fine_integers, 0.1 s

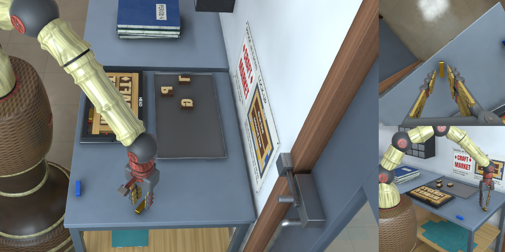R 561 -406 52, 0 0 -100, -82 57 0, 31. Base. Camera 573 -1047 1197, 10 63 -77, 99 -5 9
56140,-40642,5159,-14506,27846,-17,3148,0,0,0

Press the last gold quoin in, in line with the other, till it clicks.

56042,-40807,3837,-14502,27847,-37,3148,16,0,0
